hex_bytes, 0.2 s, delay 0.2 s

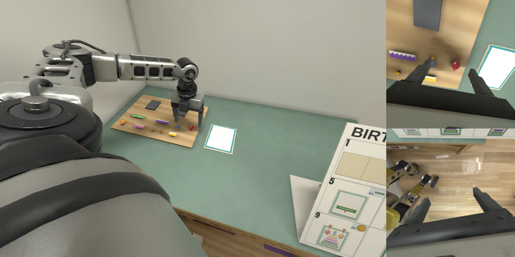R 388 287 -104, 0 100 0, 100 0 -7, 100. L -20 423 486, 1 100 -1, 95 -1 -32, 88. Base. Head 49 44. Camera 1324, 0 69 72, 100 0 0

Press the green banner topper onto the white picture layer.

80080080080080080017F7DF5C37F380080080033E800800800800800
